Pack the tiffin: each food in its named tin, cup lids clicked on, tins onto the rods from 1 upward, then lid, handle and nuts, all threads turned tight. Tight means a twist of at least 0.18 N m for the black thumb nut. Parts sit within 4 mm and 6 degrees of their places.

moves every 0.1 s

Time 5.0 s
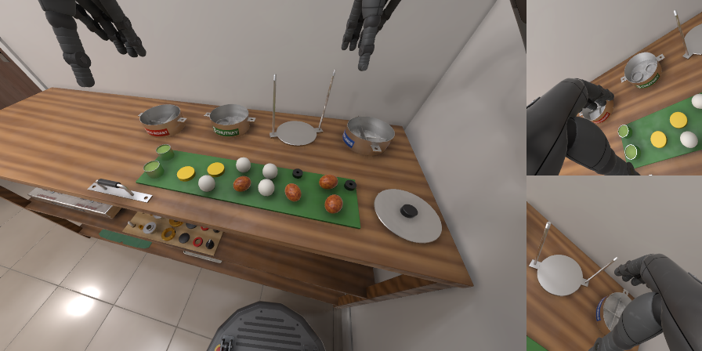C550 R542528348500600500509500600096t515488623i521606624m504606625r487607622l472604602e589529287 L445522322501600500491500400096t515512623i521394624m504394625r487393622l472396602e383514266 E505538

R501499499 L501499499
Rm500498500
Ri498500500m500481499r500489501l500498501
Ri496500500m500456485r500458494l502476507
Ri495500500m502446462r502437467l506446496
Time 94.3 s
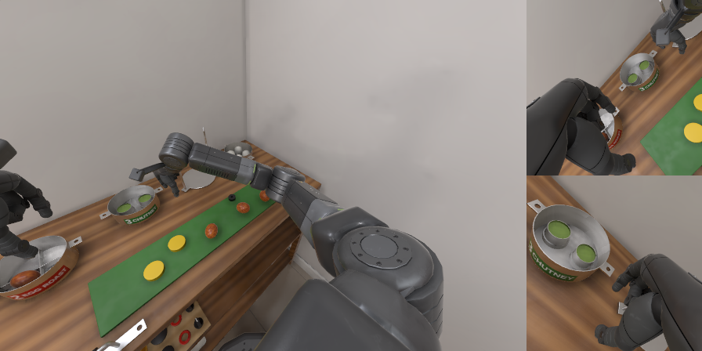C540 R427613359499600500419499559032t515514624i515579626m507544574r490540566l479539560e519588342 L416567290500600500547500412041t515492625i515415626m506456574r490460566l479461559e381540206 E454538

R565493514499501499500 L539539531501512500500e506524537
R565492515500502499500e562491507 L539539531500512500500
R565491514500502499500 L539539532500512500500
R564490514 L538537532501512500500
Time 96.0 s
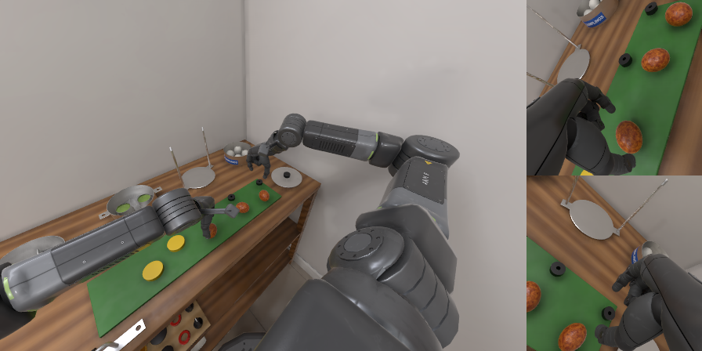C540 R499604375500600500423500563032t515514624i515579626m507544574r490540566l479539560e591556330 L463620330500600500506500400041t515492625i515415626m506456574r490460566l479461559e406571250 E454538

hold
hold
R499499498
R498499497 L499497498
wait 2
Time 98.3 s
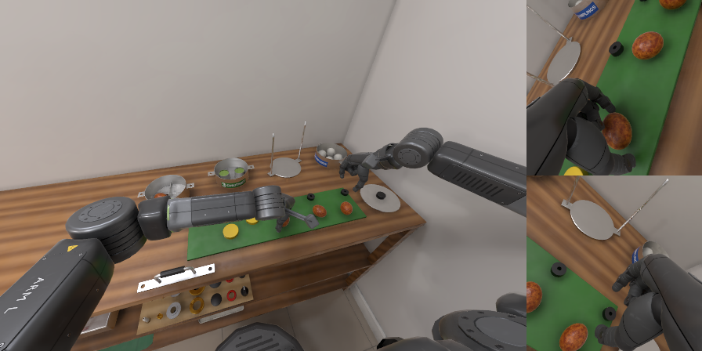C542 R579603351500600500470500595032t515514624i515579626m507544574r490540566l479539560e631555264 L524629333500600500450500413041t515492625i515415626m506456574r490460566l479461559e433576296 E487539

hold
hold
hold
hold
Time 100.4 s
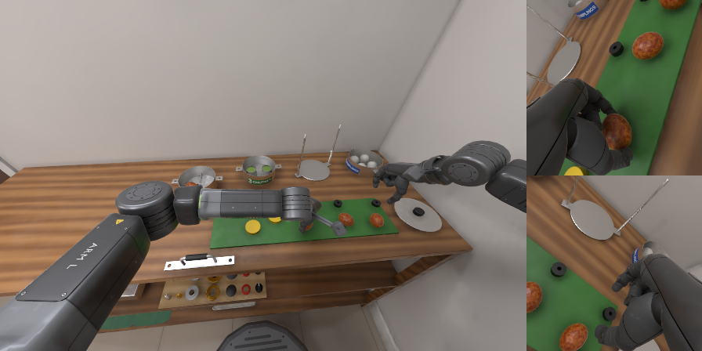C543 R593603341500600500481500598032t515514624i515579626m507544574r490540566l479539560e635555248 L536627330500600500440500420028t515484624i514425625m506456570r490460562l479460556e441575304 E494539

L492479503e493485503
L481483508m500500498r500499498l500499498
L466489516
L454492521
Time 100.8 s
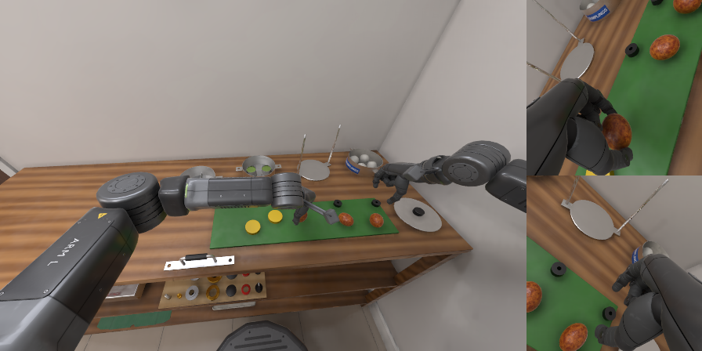C543 R593603341500600500481500598032t515514624i515579626m507544574r490540566l479539560e634555248 L528620334500600500440500420028t515484624i515426625m506456567r490459560l478459553e434570304 E494539

L446493525
L443493527500501500500e454492490
L443493527e457491488
L442493527e460492486
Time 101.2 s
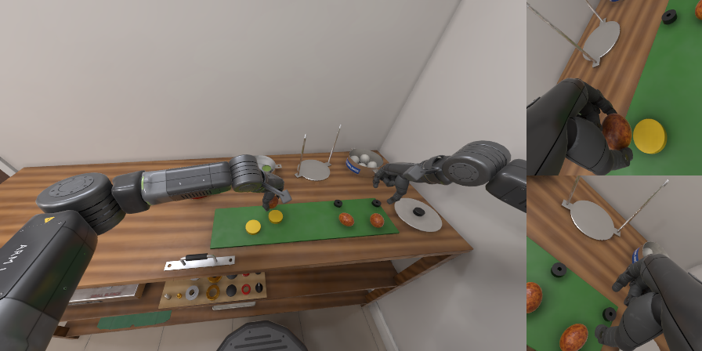C543 R593603341500600500481500598032t515514624i515579626m507544574r490540566l479539560e635555248 L505618345500600500439500420028t515484624i515426625m506456567r490459559l478459553e414567300 E494539

L442494527500501500500e463494484
L442493528e467494484
L443493527e473495485
L442493527e477497486
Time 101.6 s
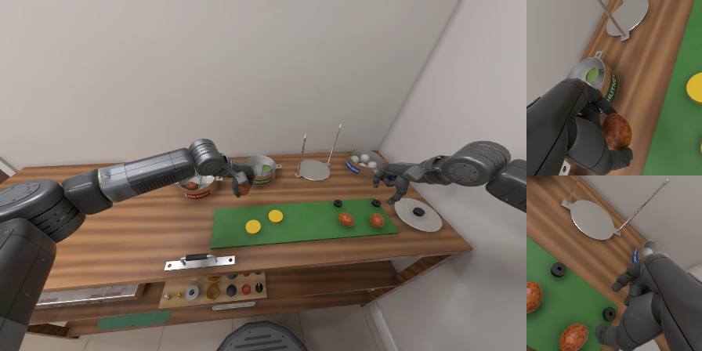C543 R593603341500600500481500598032t515514624i515579626m507544574r490540566l479539560e635555248 L480616357500600500439500421028t515484624i515426625m506456567r490459559l478459553e400565293 E494539

L443493526500501500500e481496488
L442494527
L442493528
L443494527
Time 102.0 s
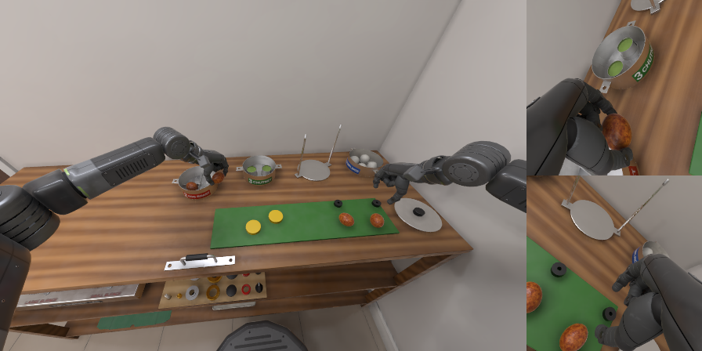C543 R593603341500600500481500598032t515514624i515579626m507544574r490540566l479539560e635555248 L455613369500600500438500421028t515484624i515426625m506456567r490459559l478459553e393564288 E494539

L443494526
L444493526501501500500
L452495522
L462497517
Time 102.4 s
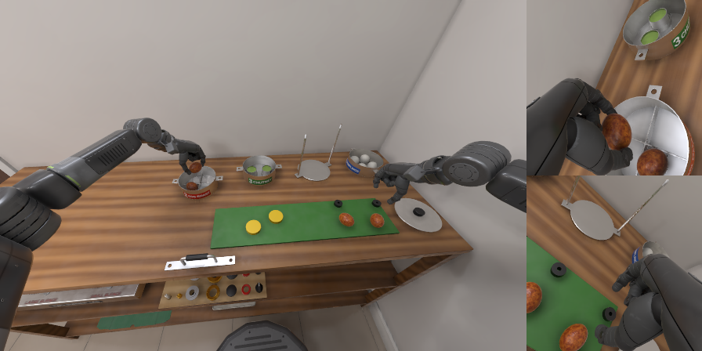C543 R594603341500600500481500598032t515514624i515579626m507544574r490540566l479539560e635555248 L432611381501600500437501422028t515484624i515426625m506456567r490459559l478459553e394565289 E494539

L477503510
L490509504
L496509500
hold
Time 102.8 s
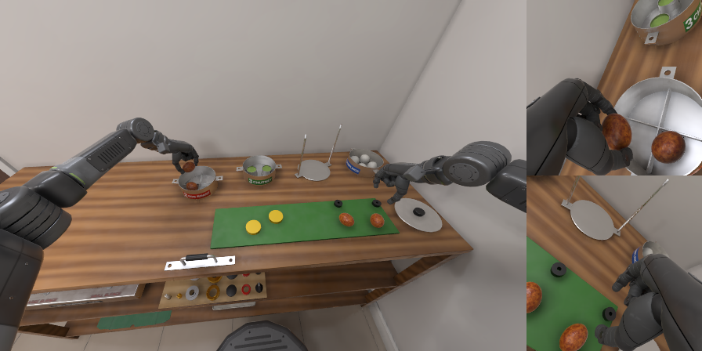C543 R593603341500600500481500598032t515514624i515579626m507544574r490540566l479539560e635555248 L426614383500600500437500422028t515484624i515426625m506456567r490459559l478459553e396567290 E494539

hold
L499507499500498500500e500500500
L500516499500496500500e499502499
L500523499500495500500e500508499
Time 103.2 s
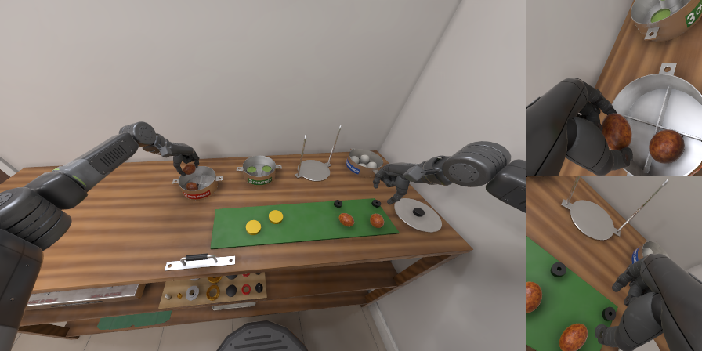C543 R593603341500600500481500598032t515514624i515579626m507544574r490540566l479539560e635555248 L426618384500600500440500420028t515484624i515426625m506456567r490459559l478459553e396567290 E494539

L499525499500496500500
L499521499500497500500
L499514499500499500500
L500507498
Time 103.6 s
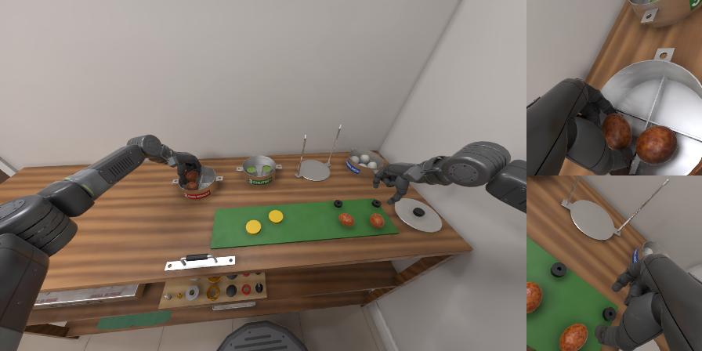C543 R593603341500600500481500598032t515514624i515579626m507544574r490540566l479539560e635555248 L426627383500600500443500418028t515484624i515426625m506456567r490459559l478459553e397571289 E494539

hold
hold
hold
Rt500495500i500505500 Lt500497500i500503500
Lt500501500i500501500
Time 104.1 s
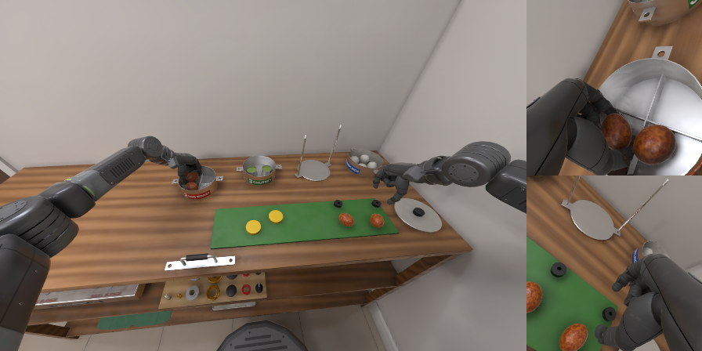C543 R593603341500600500481500598034t515513625i515581626m507544574r490540566l479539560e635555248 L426628383500600500443500418028t515484624i515425625m506456567r490459559l478459553e397572289 E494539

Ri500504500 Li500499500
Rt500498500 Lt500502500i500499500
Lt500502500i500498500
Lt500503500i500497500
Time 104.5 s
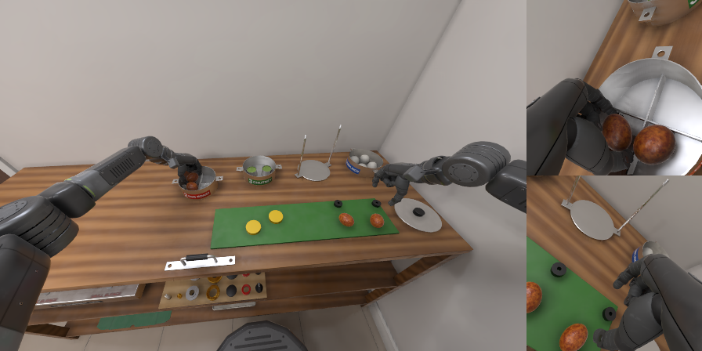C543 R593603341500600500481500598040t515509625i515584626m507544574r490540566l479539560e635555248 L426628383500600500443500418032t515486624i515423625m506456567r490459559l478459553e397572289 E494539

Lt500504500i500497500
Lt500501500i500496500m500500503r500500502l500500502
Lm500500505r500499503l501502503
Lm500500505r500500504
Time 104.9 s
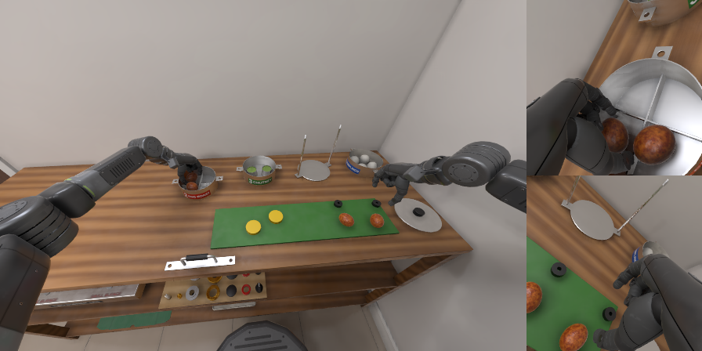C543 R593603341500600500481500598040t515509625i515584626m507544574r490540566l479539560e635555248 L426628383500600500443500418036t515488624i515419625m506456571r490459562l479460556e397572289 E494539

R500502496500503500500 L499491500m500500504r500500503l500501504
R501508491500509500500 L499475500
R503514487500517500500 L499463499r500500502l500500502
R503517484500523500500 L499461498m500500501
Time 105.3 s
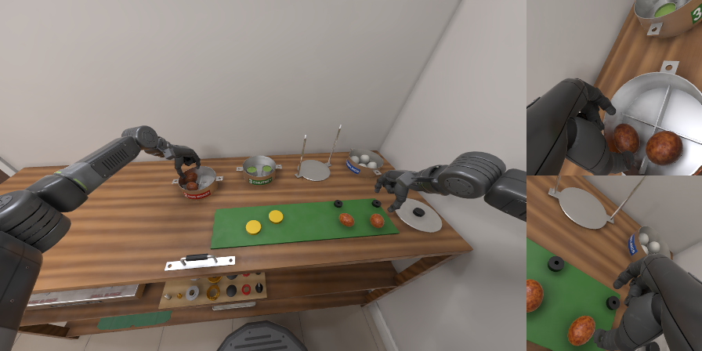C543 R595608337500600500499500600040t515509625i515585626m507544574r490540566l479539560e636552246 L426617383500600500443500418035t515488624i515419625m506457574r490459565l478461559e395568289 E494539

R503517484500525499500 L499472499l501500501
R502517487500523499500 L499487499r500501501
R501517491500516500500
R500518495500508500500
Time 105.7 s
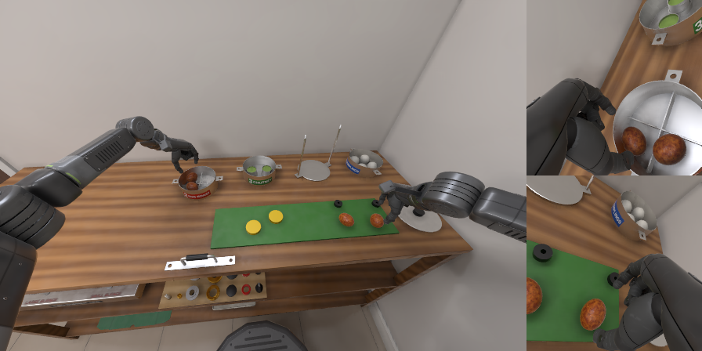C543 R596616333500600500527500596040t515509625i515585626m507544574r490540566l479539560e636552246 L426612383500600500443500418035t515488624i515419625m506457574r490460566l479461560e395565289 E494539

R500514497500503500500
L500499499
hold
hold
hold
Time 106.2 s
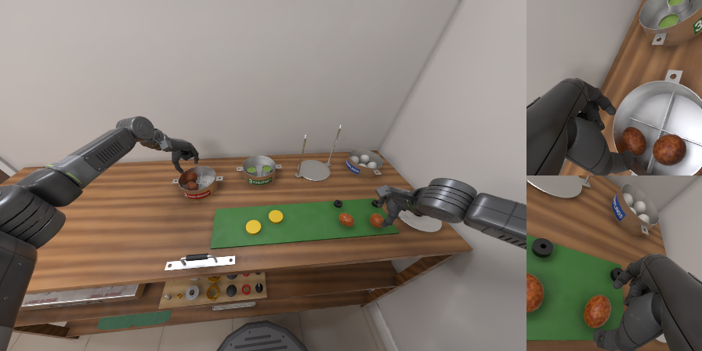C543 R596619333500600500529500596040t515509625i515585626m507544574r490540566l479539560e635554247 L426612384500600500443500418035t515488624i515419625m506457574r490460566l479461560e395565289 E494539

hold
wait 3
R500509499
R499519499
R499522499
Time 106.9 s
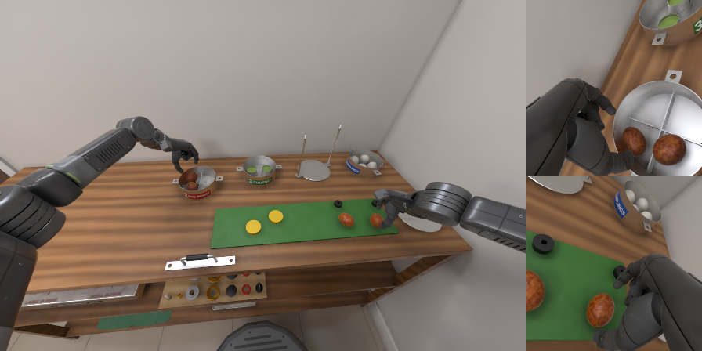C543 R596623333500600500529500596040t515509625i515585626m507544574r490540566l479539560e635555247 L426612384500600500443500418035t515488624i515419625m506457574r490460566l479461560e395565289 E494539

R499518499
R500510499
hold
hold
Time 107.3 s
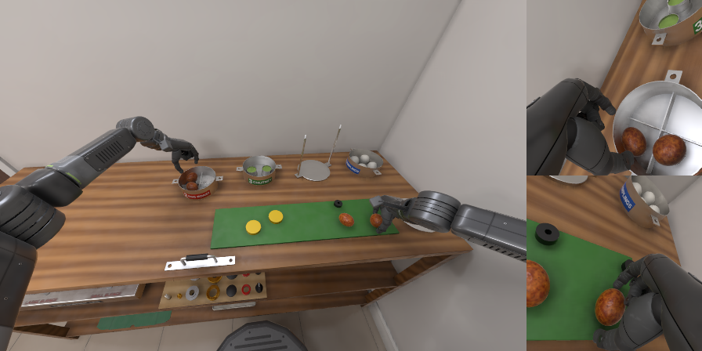C543 R596629333500600500529500596040t515509625i515584626m507544574r490540566l479539560e635557248 L426612383500600500443500418035t515488624i515419625m506457574r490460566l479461560e395565289 E494539

Rt500502500i500498500
Rt500505500i500496500
Ri500496500
Rt500504500i500495500
Rt500503500i500495500
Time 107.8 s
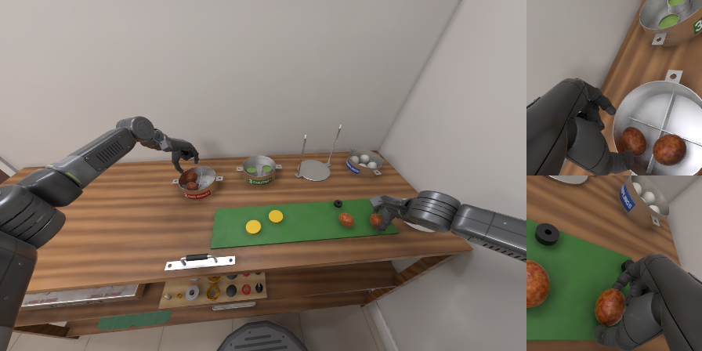C543 R596629333500600500529500596032t515514625i515579626m507544574r490540566l479539560e635557248 L426612384500600500443500418035t515488624i515419625m506457574r490460566l479461560e395565289 E494539

Rt500503500i500495500
Rt500504500i500494500
Rt500502500i500497500
Rt501505499i501495499m500500498r500501498l500501498
Rm500500497r500500497l501500497
Rt501507499i501493499m500500497r500500497l501500497
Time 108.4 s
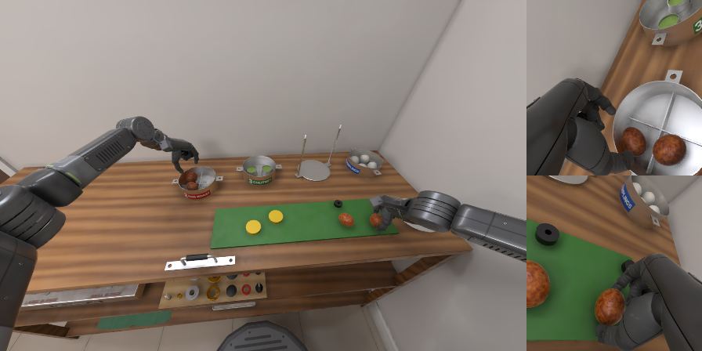C543 R596629333500600500529500596029t515515624i515576625m507544572r490540564l479539557e635557248 L426612384500600500443500418035t515488624i515419625m506457574r490460566l479461560e395565289 E494539

Rm500500497r500500497l500500498
R499497498m500500497r500500497l500500498
R499487499m500500497l500501498
R497478500
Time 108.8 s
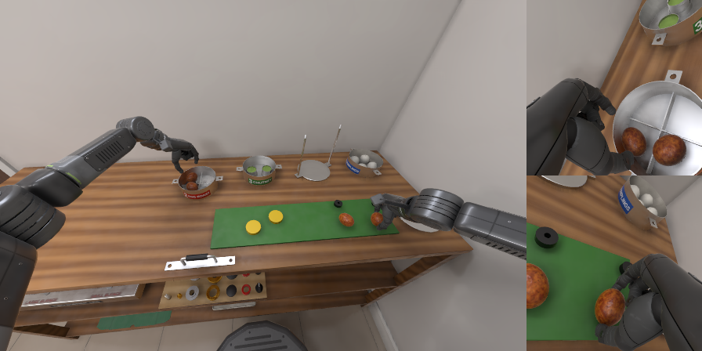C543 R596625333500600500529500596029t515515624i515575625m507544568r490540560l479540555e635557248 L426612383500600500443500418035t515488624i515419625m506457574r490460566l479461560e395565289 E494539

R487478505500502500500m500500498r500501499l500501499
R475483512500505500500
R459488520500508500500e484554542
R447491526500511499500e469563560
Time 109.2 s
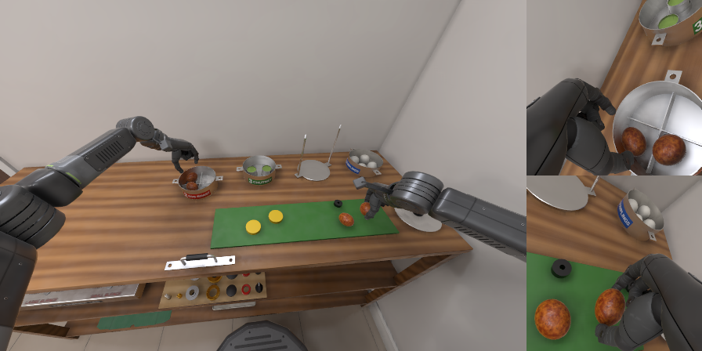C543 R583619339500600500537500593029t515515624i515575625m507544566r490541560l479541554e632568257 L426612384500600500443500418035t515488624i515419625m506457574r490460566l479461560e395565289 E494539

R439490530500513499500
R438489531500516500500
R438489530500517500500
R438490528500517499500
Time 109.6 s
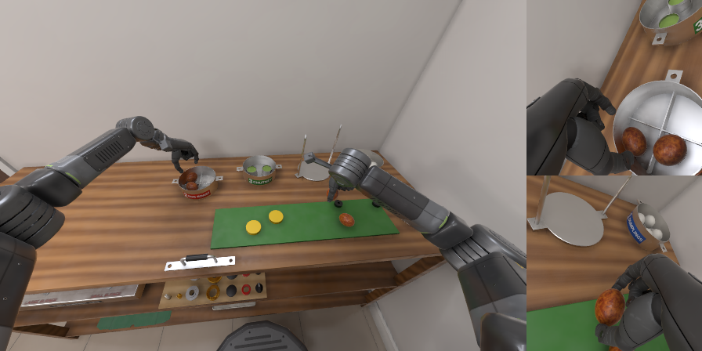C543 R557615352500600500558501582029t515515624i515575625m507544566r490541560l479541554e609589286 L426612383500600500443500418035t515488624i515419625m506457574r490460566l479461560e395565289 E494539

R437490528500517499500e434494556
R438490528500517500500e441466552
R440489530501517500500e441456545 L500498499
R442490529501516500500e435462535
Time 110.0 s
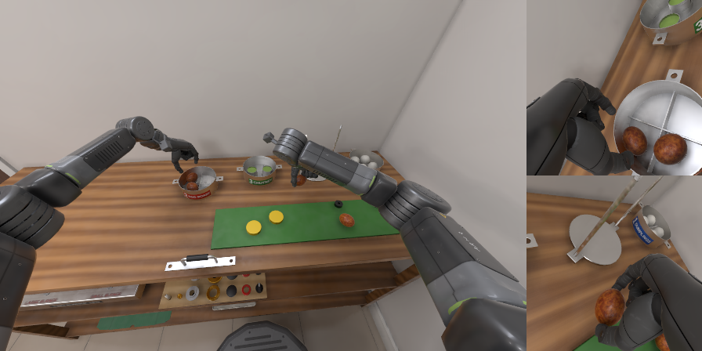C543 R531612366501600500577500564029t515515624i515575625m507544566r490541560l479541554e582580308 L426612383500600500443500418035t515488624i515419625m506457574r490460566l479461560e395565289 E494539

R442491528501513500500e432463526
R446491526501510500500e433462517
R458491520501508500500e444470508
R473493514500505501500e459483502
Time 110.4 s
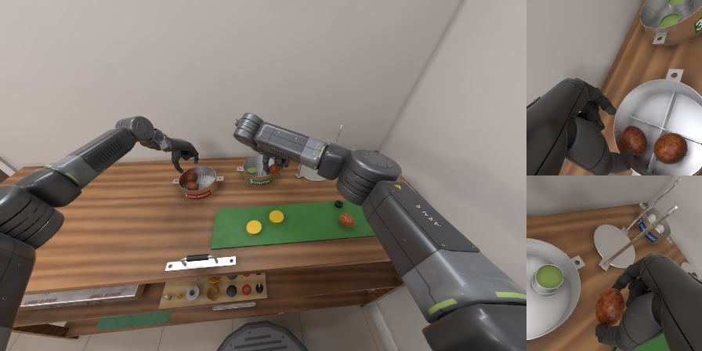C543 R510608376502600500585499552029t515515624i515575625m507544566r490541560l479541554e555564316 L426612383500600500443500418035t515488624i515419625m506457574r490460566l479461560e396565288 E494539

R487497507
hold
hold
hold
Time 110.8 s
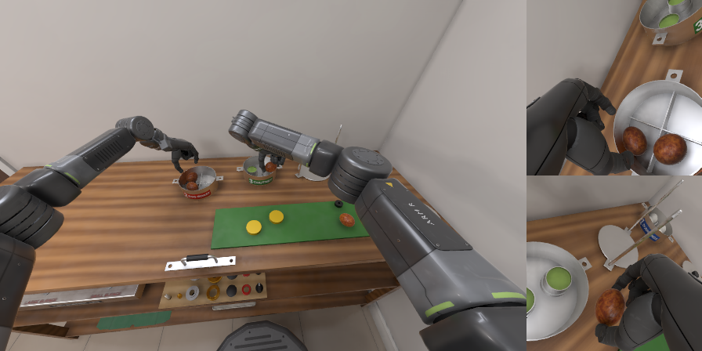C543 R508608377501600500586500551029t515515624i515575625m507544566r490541560l479541554e549563316 L426612383500600500443500418035t515488624i515419625m506457574r490460566l479461560e395565289 E494539

hold
hold
R502499499
hold
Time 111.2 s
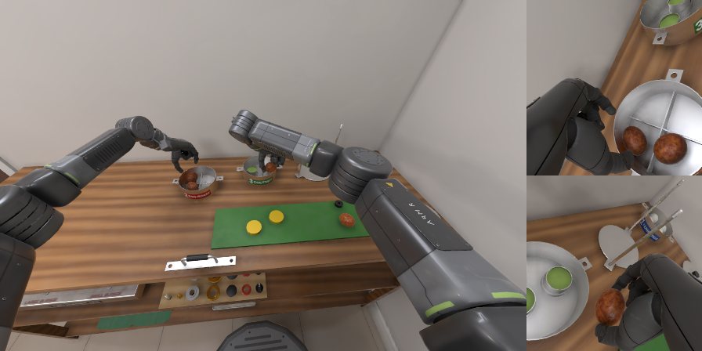C543 R508608377501600500586500552029t515515624i515575625m507544566r490541560l479541554e549563316 L426612383500600500443500418035t515488624i515419625m506457574r490460566l479461560e395565289 E494539

hold
hold
B500500501
B501502509
B502506525
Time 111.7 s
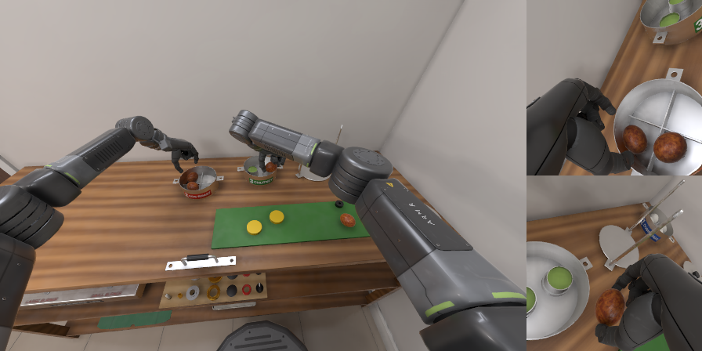C543 R508608377500600500586500552029t515515624i515575625m507544566r490541560l479541554e549563316 L426612383500600500443500418035t515488624i515419625m506457574r490460566l479461560e395565289 E494539

B502510542
B502513555
B503515563
B504516567
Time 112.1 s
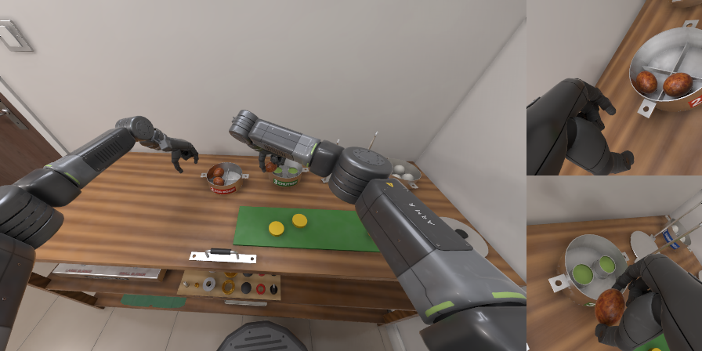C543 R508608377500600500586500552029t515515624i515575625m507544566r490541560l479541554e549563316 L426612383500600500443500418035t515488624i515419625m506457574r490460566l479461560e395565288 E494539

B503515565
R502499499 B503513557
B502510543
B501506527
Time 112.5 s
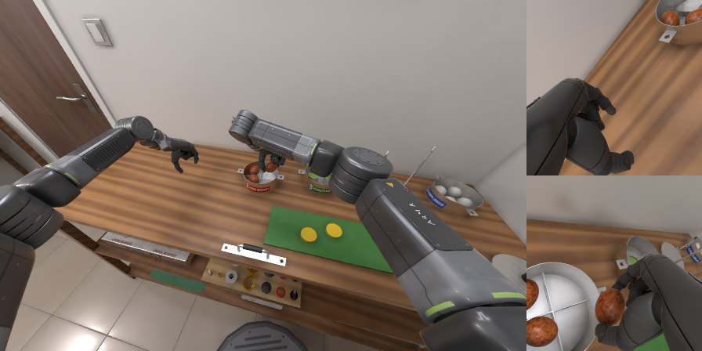C543 R508608377501600500586499552029t515515624i515575625m507544566r490541560l479541554e550563316 L427612383501600500443500418035t515488624i515419625m506457574r490460566l479461560e396565288 E494539

B500502512
hold
hold
hold
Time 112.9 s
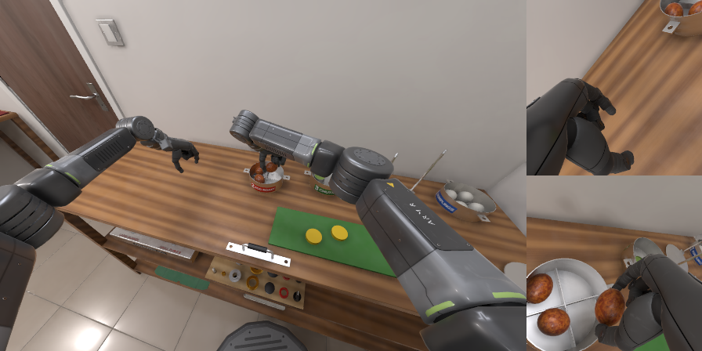C543 R508608377500600500586500551029t515515624i515575625m507544566r490541560l479541554e549563316 L427612383500600500443500418035t515488624i515419625m506457574r490460566l479461560e395565289 E494539

hold
hold
hold
hold
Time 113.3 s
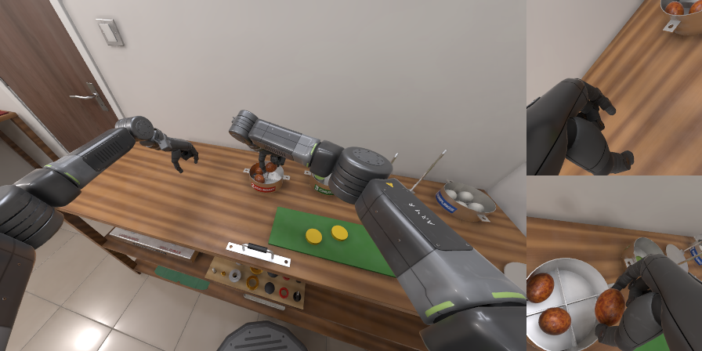C543 R508608377501600500586500552029t515515624i515575625m507544566r490541560l479541554e549563316 L426612383500600500443500418035t515488624i515419625m506457574r490460566l479461560e395565289 E494539

R502501499
R502511499500501500500
R503523498500502500500
R503531498501502501500
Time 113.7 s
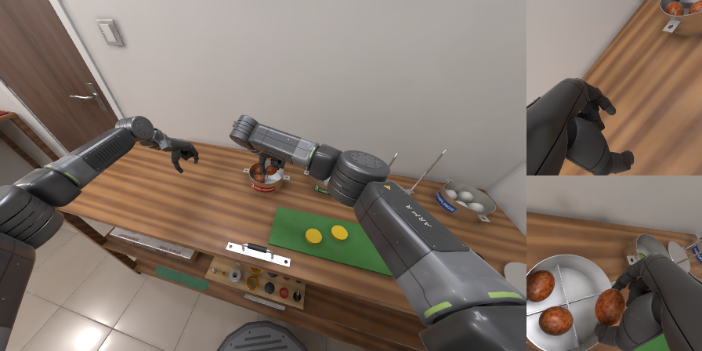C543 R508613377501600499586500550029t515515624i515575625m507544566r490541560l479541554e549566316 L426612383500600500443500418035t515488624i515419625m506457574r490460566l479461560e395565289 E494539

R503534499501502501500
R502530499
R501523499500501500500
R501512499
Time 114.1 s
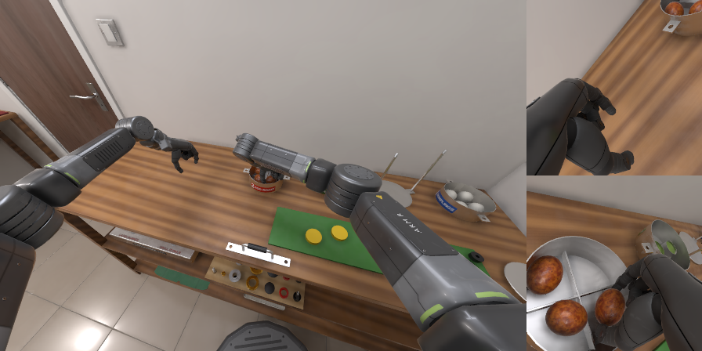C543 R509626377500600500587500548029t515515624i515575625m507544566r490541560l479541554e548573314 L426612383500600500443500418035t515488624i515419625m506457574r490460566l479461560e395565289 E494539

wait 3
R501499499
Rt500503500i500497500
Rt501500500i500499500
Rt500499500i500501500
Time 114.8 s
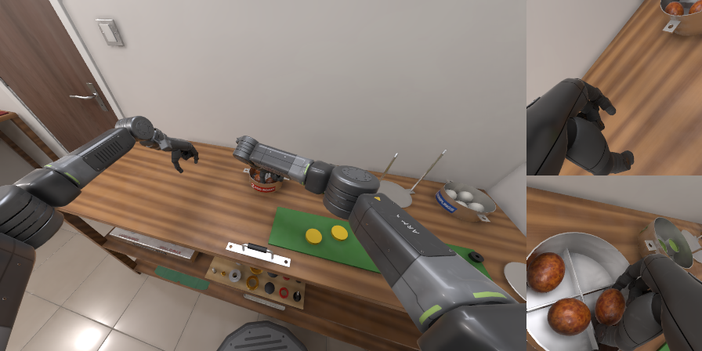C543 R509628377500600500588500548030t515515624i515576626m507544566r490541560l479541554e548574314 L426612383500600500443500418035t515488624i515419625m506457574r490460566l479461560e395565289 E494539

Rt500498500i500501500
Rt500498500i500502500
Rt500497500i500503500
Rt500497500
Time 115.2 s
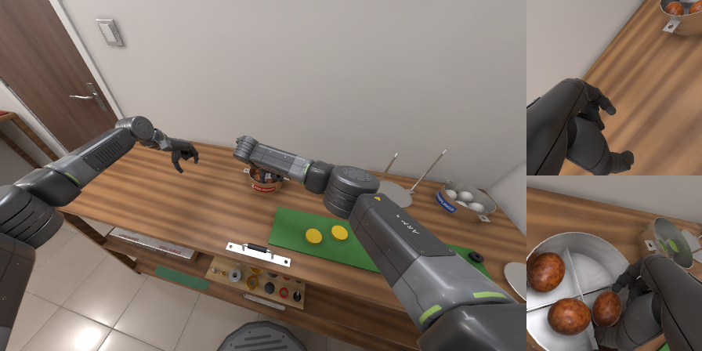C543 R509628377500600500588500548034t516512624i515578626m507544566r490541560l479541554e548574314 L426612383500600500443500418035t515488624i515419625m506457574r490460566l479461560e395565289 E494539

Rt500499500i500503500m500500503r500500502l500500502
Rt500501500m500500505r500499503
Rm500500506r500498503l500500503
R501492499r500499503
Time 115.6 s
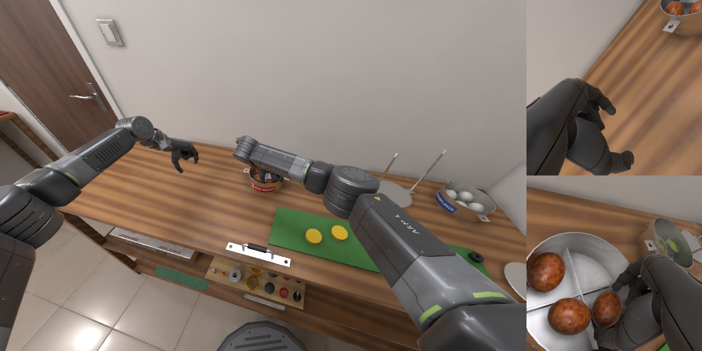C543 R509628377500600500588500548035t516512624i515581626m507544571r491540562l478540556e548574314 L426612383500600500443500418035t515488624i515419625m506457574r490460566l479461560e395565289 E494539

R501480499m499500503l500500502
R504474497500499500500r500501503l501499502e508485503
R510476493500497500500m500500501
R521482485500494500500l500499501
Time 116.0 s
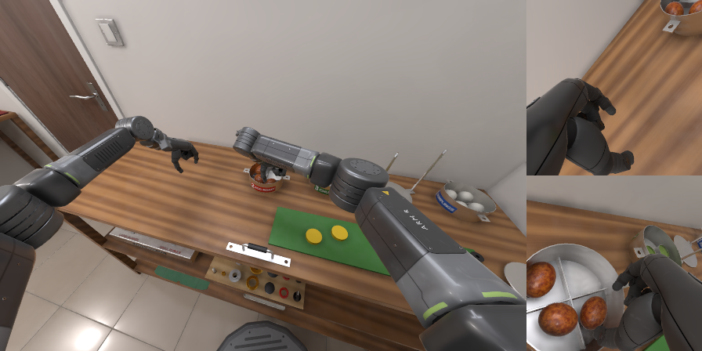C543 R510619376500600500587500550035t516512624i515581626m506543574r491540566l479540559e552569316 L426612383500600500443500418035t515488624i515419625m506457574r490460566l479461560e395565289 E494539

R534489475500491501500
R545495468500488501500e568494492
R551498463500485500500e573489485
R553498460499482500500e574492476
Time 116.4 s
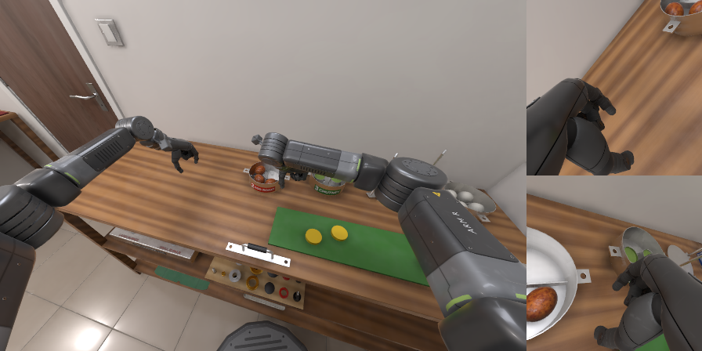C543 R527616363500600501576499564035t516512624i515581626m506544574r491540566l478539559e580567312 L426612383500600500443500418035t515488624i515419625m506457574r490460566l479461560e395565289 E494539

R553499460499480500500e571495468
R553499460499478500500
R552498461499478500500
R553498460499477500500
